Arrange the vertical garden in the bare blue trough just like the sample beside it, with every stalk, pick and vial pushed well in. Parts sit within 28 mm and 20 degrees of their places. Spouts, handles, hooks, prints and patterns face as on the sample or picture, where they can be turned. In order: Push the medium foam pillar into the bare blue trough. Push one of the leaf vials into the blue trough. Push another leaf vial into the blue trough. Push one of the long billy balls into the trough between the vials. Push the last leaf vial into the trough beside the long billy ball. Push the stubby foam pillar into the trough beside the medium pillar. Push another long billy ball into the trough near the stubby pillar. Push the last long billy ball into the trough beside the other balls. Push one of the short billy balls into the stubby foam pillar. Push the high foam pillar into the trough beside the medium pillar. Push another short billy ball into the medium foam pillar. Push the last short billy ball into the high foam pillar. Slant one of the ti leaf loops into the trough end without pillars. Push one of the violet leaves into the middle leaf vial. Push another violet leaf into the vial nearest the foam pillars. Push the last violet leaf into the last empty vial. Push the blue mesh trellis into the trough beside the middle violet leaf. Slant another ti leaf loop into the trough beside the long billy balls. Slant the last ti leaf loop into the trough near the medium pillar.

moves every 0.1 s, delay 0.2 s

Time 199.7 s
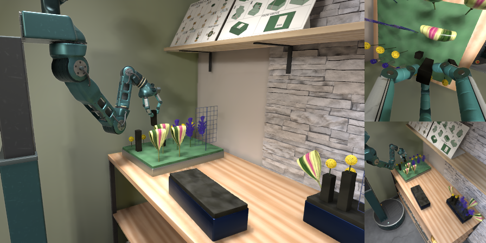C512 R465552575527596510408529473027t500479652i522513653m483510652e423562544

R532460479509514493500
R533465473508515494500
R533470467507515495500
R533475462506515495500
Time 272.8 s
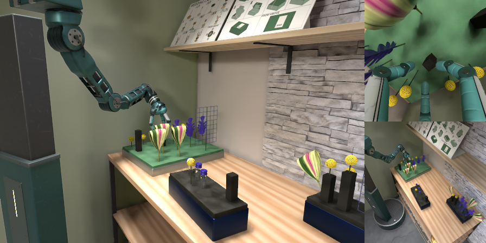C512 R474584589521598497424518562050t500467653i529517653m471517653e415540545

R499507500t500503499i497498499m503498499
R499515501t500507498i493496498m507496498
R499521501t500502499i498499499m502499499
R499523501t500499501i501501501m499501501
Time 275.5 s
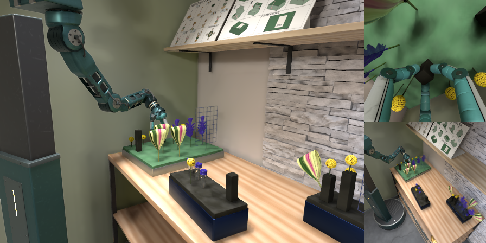C512 R473589589521598497424518563028t500479652i518510652m479512653e414540545

R500467499t500509496
R501462497
R503454493
R506450487
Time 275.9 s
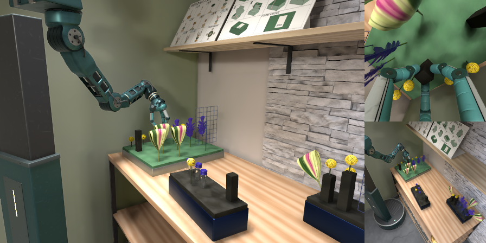C512 R473574588521598497424518563027t500479652i517510652m479512653e415539547

R510449481500499499500
R514453475500499497500
R517458469500499496500
R519465462499499496500
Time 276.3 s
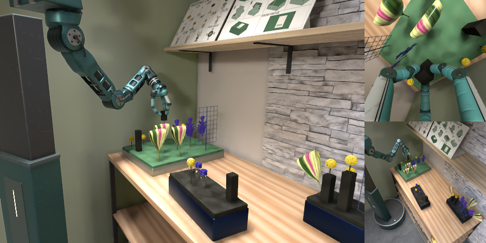C512 R477554581523597498424519562027t500479652i517510652m479512653e420536547

R519472456
R518479452499501499500
R516484449499502499500
R515489447499502500500
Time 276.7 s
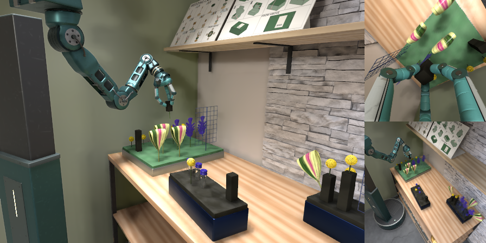C512 R485541563526596497425522562027t500479652i517510652m479512653e426537542

R514491445499503501500i487494494
R514494445499503501500i487494494
R513496445499503501500i487494494
R512499445500503502500i487494494
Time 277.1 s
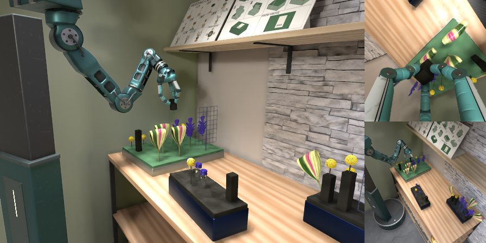C512 R491537540525597496427522564027t500479652i517510652m479512653e432538532

R511501445500503503500i487494494
R511503445500503503500i487494494
R513503445501503502500i487494494
R514503446i487494494
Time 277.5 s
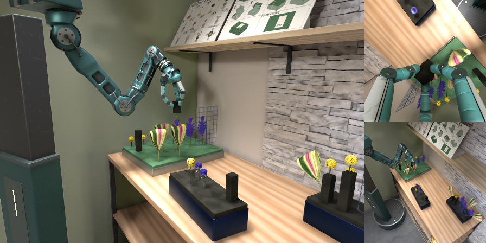C512 R496537517521598495429519567027t500479652i517510652m479512653e437540519

R516504446500502500500i487494494
R516505447i487494494
R516506447499502500500i487494494
R516508447i487494494
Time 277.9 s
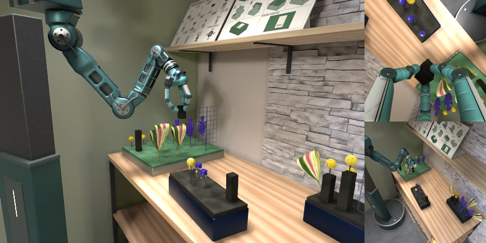C512 R502539494520598495430517570027t500479652i517510652m479512652e440540505

R516510447500502499500i487495494
R516511447500502499500i487495494
R516513447i486495494
R516515449499501499500i486495494
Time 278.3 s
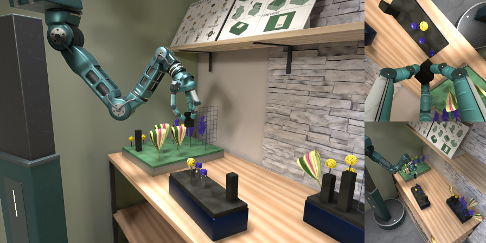C512 R509543471520598495432517571027t500479652i518510652m479512652e441538493

R516517449499502499500i486495494
R515519450i486495494
R515522451500501500500i486495494
R515525453i486495494
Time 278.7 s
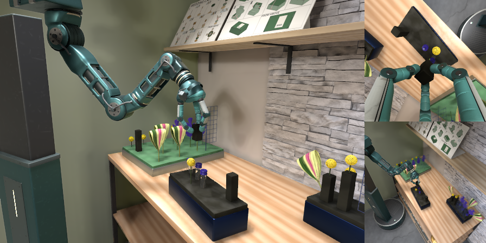C512 R516551450520598494433518573027t500479652i517510652m479512652e442536483

R514529455499501499500i486495494
R512532462499501499500i486495494
R509533472i486495494
R506529483i486495494
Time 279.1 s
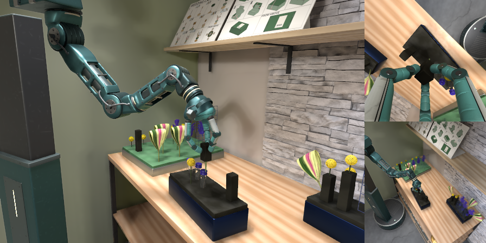C512 R521563431519598494434517573027t500479652i517510652m479512653e443532474

R503523493i486495494
R502515499i486495494
Ri486495494
R500501501i486495494
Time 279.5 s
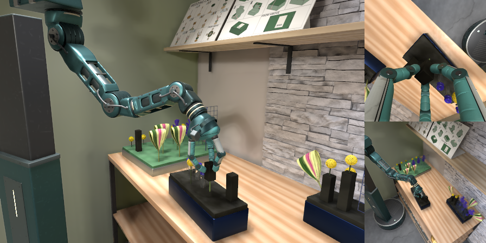C512 R523573426519598494434518573027t500479652i517510652m479512653e443531472

Ri486495494
R499500500500501500500i486495494
Ri486495494
Ri486495494
R500502500i486496494
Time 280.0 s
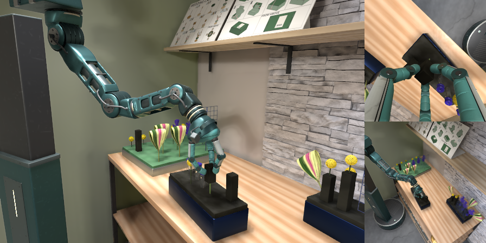C512 R523573426520598493435518574027t500479652i517510652m479512653e442532473

R500508498i486496494
R500513498i486496494
R500514499500499500500i486496494
R500514500i486496494
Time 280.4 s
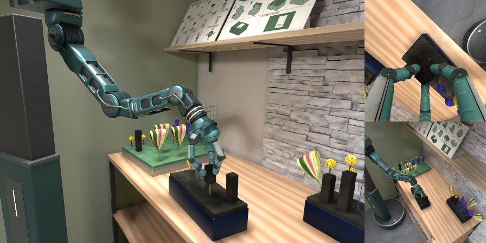C512 R523575425520598493435518574027t500479652i517510652m479512653e442532472

R499515500i486496494
R499516500i486496494
R499518500i486496494
R500519500i486496494
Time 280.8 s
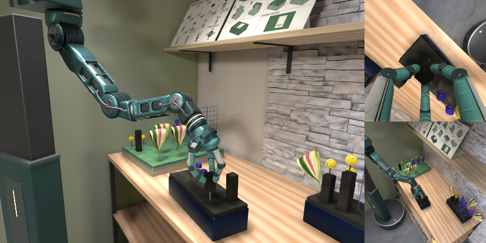C512 R523581425520598494434518573027t500479652i517510652m479512652e442532473

R500518500i486496494
R499514500i486496494
Ri486496494
R499504501i486496494
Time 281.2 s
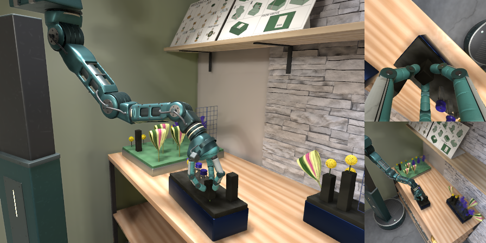C512 R523587425520598494434518573027t500479651i517510652m479512652e442532473

Ri487496494
Ri487496494
R499501500t500504498i493498497m508495497
R499500500t500501500i500500501m501500500
R500499500t500499500i501500500m499500500
R500498501t500499500i501501500m499501500
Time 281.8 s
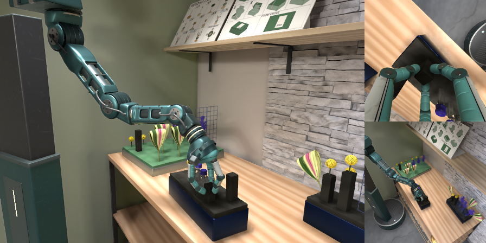C512 R523588425520598494434518573028t500479652i518510652m478512653e442532473

R500494501t500498499i502501499m499501499
R500487500t500498500i502501500m498501500
R500479500t500491500i509505500m494504500
R500473500
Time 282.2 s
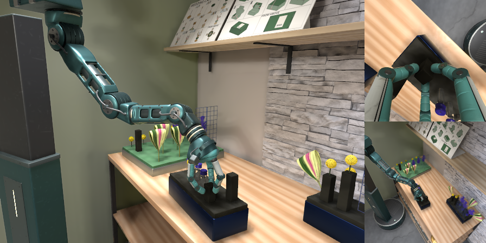C512 R523587425520598494434518573033t500476652i520511652m476514653e442532473

R499467505i507504500m497502499
R498462513500499500500
R495462525500498500500
R493465537500497500500
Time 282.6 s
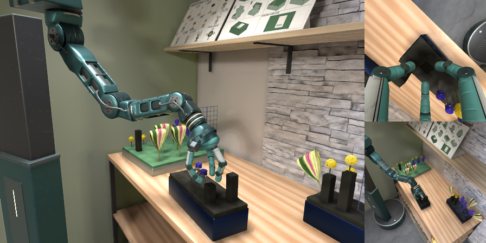C512 R523575426520598493434518573049t500467652i528516652m471517652e442533474

R491470547500496501500
R490474552500496501500
R489479554501495501500
R490483555501495500500
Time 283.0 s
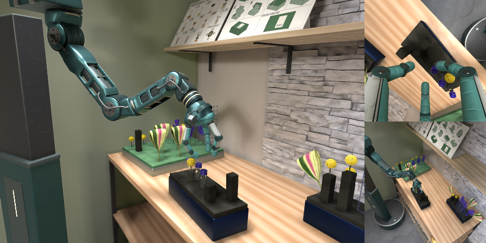C512 R520560443520598494431519570049t500467652i529517652m471516652e440537481

R490486556500494501500
R490488556500494501500
R490489557501494501500
R489491557501494500500
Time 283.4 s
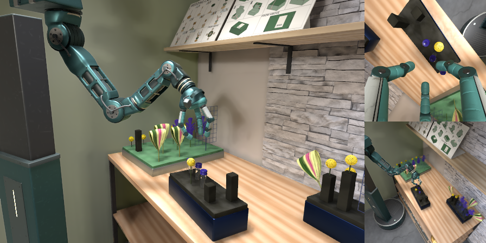C512 R515553466521598495426519564049t500467652i529517652m471516652e439540492

R489493558501494500500
R489495557500494501500
R489496557500494501500
R489498557500493501500
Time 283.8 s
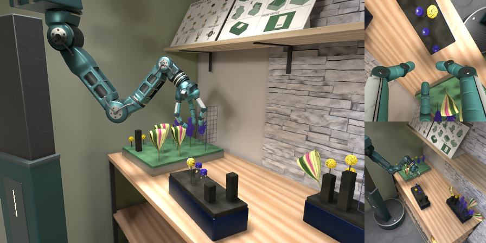C512 R511550490521598498421519558049t500467652i529517652m471516652e437542502

R490499557501493500500
R490500557501494500500
R489501557500494500500
R488502557500493500500
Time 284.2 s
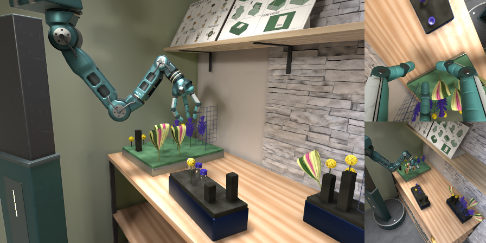C512 R506549514521598500416519550049t500467652i529517652m471516652e434543513

R488504557501493500500
R489505556501494501500
R489507556500494501500
R488509557500494500500
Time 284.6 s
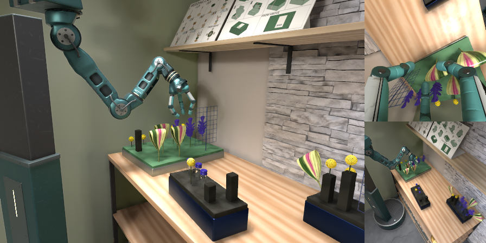C512 R501550538521598502411518542049t500467652i529517652m471516652e431542524

R488511557501494500500
R488512556501495500500
R488514554500495500500
R487517554500495500500
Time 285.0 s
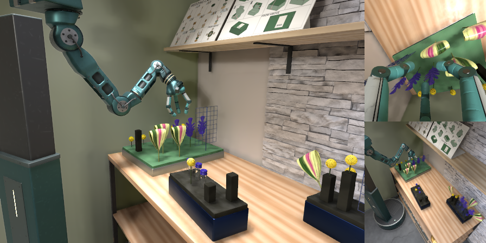C512 R497554562520598503408518534049t500467652i529517652m471516652e427540534

R488518553501495500500
R488519552501496500500
R489519547501497500500
R491518538500497500500
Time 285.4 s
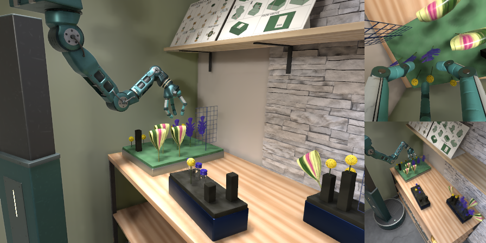C512 R492561585520598505406518528049t500467652i529517652m471516652e424536544

R493516527
R496512516
R498509507
hold
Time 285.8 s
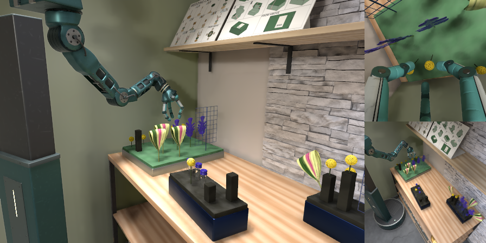C512 R488569600520598505405518525049t500467652i529517652m471516652e423533550

hold
hold
R500507500t500504500i496498500m503498500
R500514500501500500500
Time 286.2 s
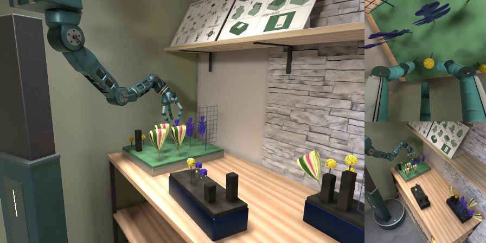C512 R488570601520598505405518525049t500467652i529517652m471516652e423533550

R500520499
R500522499i498499499
R500521500t500504499i493496498m506497499
R500517500t500499500i499500500m500500501
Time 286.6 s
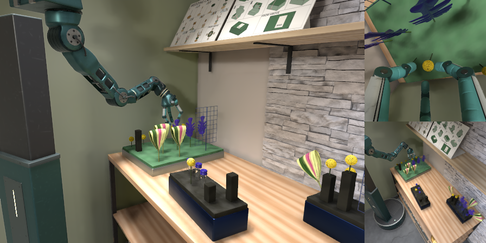C512 R488576601520598506405518525042t500471652i525515652m474515652e422534548

R499509500t500503499i496497499m504498499
Rt500499501i503502501m499501501
R500500500
R500500500
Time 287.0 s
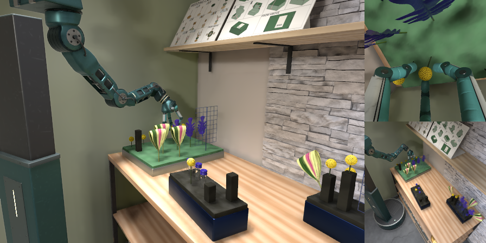C512 R488582601520598506405518525036t500473651i522512651m477513652e422535548

R500500500t500502500i499499500m502499500
Rt500508500i493496500m504498500
Rt500510500i491495500m504498500
Rt500505500i497498500m504498500
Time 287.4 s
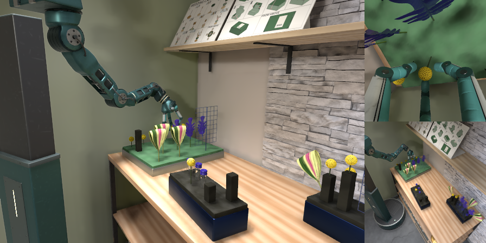C512 R488582601520598506405518525037t500473652i523513652m477513652e422535548

Rt500503500i496498500m504498500
Rt500499500i501500500m504498500
Rt500503499i497498499m503498499
Rt500508497i492495496m508496496
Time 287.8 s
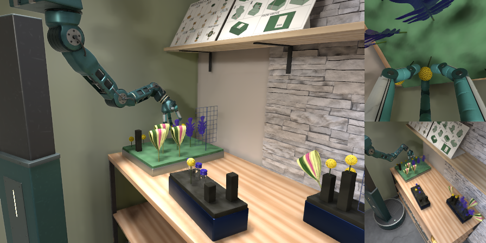C512 R488582601520598506405518525026t500479653i518511653m481511653e422535548

Rt500511495i488493494m511494494
Rt500508497i491495496m508495496
R500498500t500507497m508495496
R500492500i491494496
R500485500t500507497
R500480500i491494495m509495495
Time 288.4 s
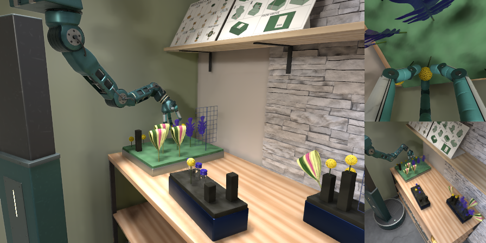C512 R488581601520598506405518525022t500482652i517510652m482510652e422535548

R500475500t500508496i490494495m510494495
R500471500t500509496i489493494m511494494
R499468499t500510495i488493494
R499463495
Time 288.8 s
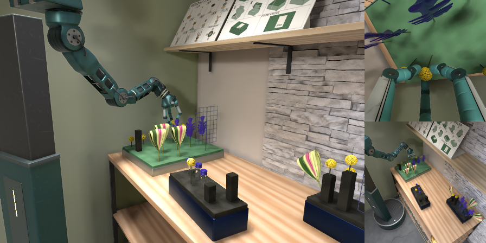C512 R488571601520598506405518525021t500482652i516509652m483510651e422533549

R499455491500501500500i489493494
R499450484500503500500t500509496i489493494
R498450477499504500500
R497453469499504500500
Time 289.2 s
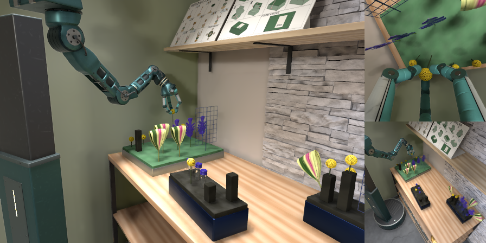C512 R487553597520598506405518527020t500482651i516509651m484510651e425531551

R496459462499504500500
R495466455500505500500
R495472451500505500500
R499476449499505498500
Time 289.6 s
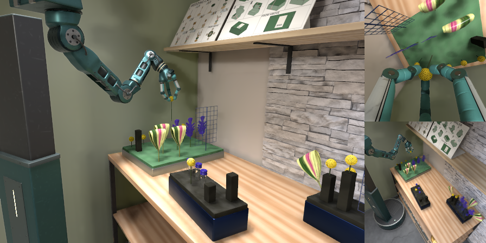C512 R486535582521598505407519533020t500482651i516509651m484509651e428530549

R505477449499504495500i489492494
R509479448498504493500i490492494
R510481447498504493500i490492494m509494496
R510482447497505493500t500509496i490492494
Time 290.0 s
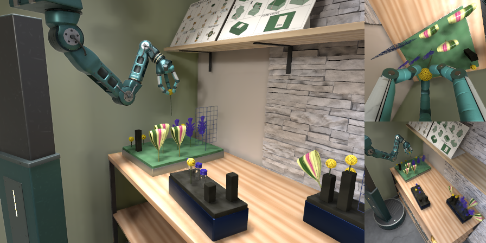C512 R487525561528596503411525538020t500482651i515509651m484509651e432532543

R510483447497506494500i490492495m509494496
R509485446497506495500i490492494
R509487446497506495500i490492494m509494495
R508489446497506496500i490492494m509494495
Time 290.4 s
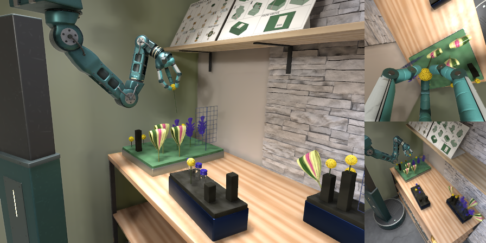C512 R491518538536593498417534544020t500482651i515509651m484509651e438533535

R508491445498507497500i490492494m509494495
R508493445498507498500i490492495m509494496
R508495444498507498500i490492495m509494496
R508498444499507499500i490492495m509494496
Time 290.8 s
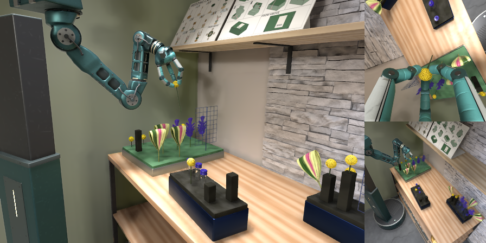C512 R494514514540591491423539550019t500482651i515509651m484509651e444533523

R507502444500507501500i490492494m509494495
R506506444502507503500i490492494m509494495
R505511445503507504500i490491494m509494496
R504517446504507507500i490491494m509494496
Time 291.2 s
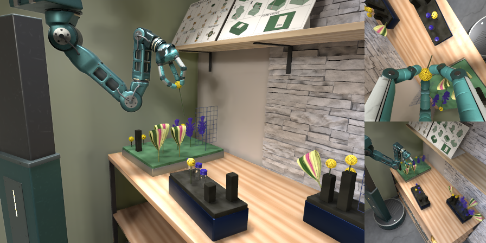C512 R497515491538592488427537558019t500482651i515509651m484509651e448533506

R504522448506508509500i490491494m509494496
R505525452507508510500i490491494m509494495
R509526455506508509500i490491494m509493495
R517524456503507505500i491491494m509493495
